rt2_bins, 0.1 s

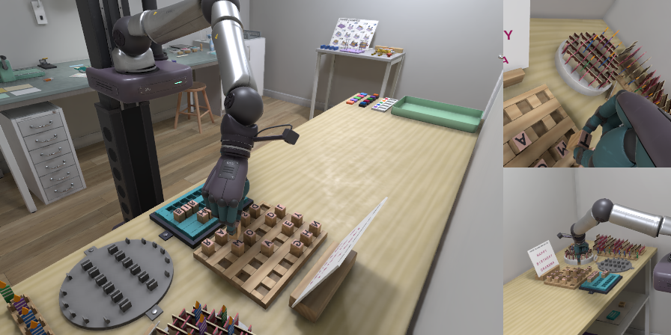R 703 -206 96, 1 1 -100, 42 -91 0, 6, tips 15 32 124, 16 61 125, 7 45 63, -10 43 56, -22 41 51. Camera 1024 -537 503, -55 66 -51, 76 65 2

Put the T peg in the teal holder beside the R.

0 118 131 128 128 128 99 255 128 128 128 128 128 128 128 128 128 128 128 128 128 128 128
